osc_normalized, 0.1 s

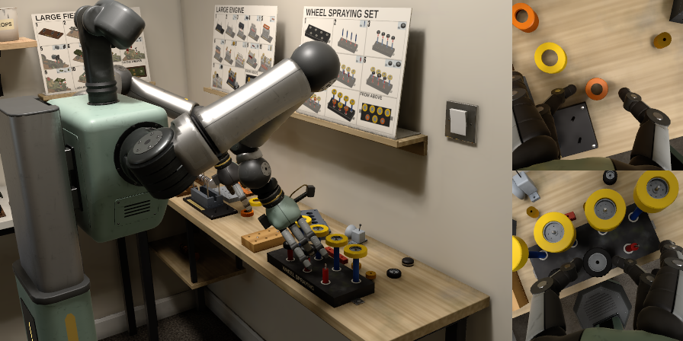R 447 -188 95, 46 -20 -86, -38 -93 1, 43, tips 0 -31 144, 23 91 138, 0 29 146, -23 91 138. L 569 272 44, 39 -15 -91, -39 -92 -1, 65, tips 0 42 145, 23 -102 129, 0 -40 147, -23 -103 129. Base. Camera -371 -1229 718, 52 80 -31, 83 -56 -5

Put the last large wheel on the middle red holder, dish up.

[-0.001, 0.000, -0.020, 0.000, 0.000, 0.000, 0.55, 0.000, 0.000, 0.000, 0.000, 0.000, 0.000, 0.000, 0.000, 0.000, 0.000, 0.000, 0.000, 0.000, 0.000, 0.000, 0.000, 0.000, 0.000, -0.03, 0.000, 0.000, 0.000, 0.000, 0.000, 0.000, 0.000, 0.000, 0.000, 0.000, 0.000, 0.000, 0.000, 0.000, 0.000]
